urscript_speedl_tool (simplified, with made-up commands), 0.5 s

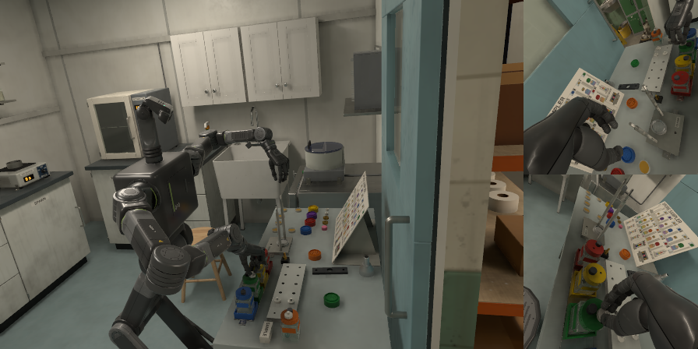R -115 747 1147, -1 100 0, 65 0 76, 5, tips 15 36 125, 24 55 126, 7 58 127, -9 40 66, -21 39 60. L 19 564 1594, 0 100 0, -60 0 80, 27, tips 15 -26 125, 24 -67 125, 6 -68 125, -10 -40 66, -21 -39 60. Base. Camera 867, -3 32 95, 99 10 0

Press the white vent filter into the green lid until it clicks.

right: speedl(in_tool([0.003, -0.003, 0.030, 0.00, 0.00, 0.00]), a=5)
right: rq_move(255)
right: set_thumb([0.001, 0.020, -0.006])
right: set_index([-0.002, -0.006, -0.003])
right: set_middle([-0.002, -0.009, -0.004])
right: set_ring([0.000, -0.001, -0.005])
right: set_little([0.000, 0.000, -0.006])
left: speedl(in_tool([0.002, 0.002, -0.001, 0.00, 0.00, 0.00]), a=5)
left: rq_move(183)
left: set_thumb([0.000, 0.000, 0.000])
left: set_index([0.000, 0.000, 0.000])
left: set_middle([0.000, 0.000, 0.000])
left: set_ring([0.000, 0.000, 0.000])
left: set_little([0.000, 0.000, 0.000])
set_base([0.000, 0.000, 0.000])
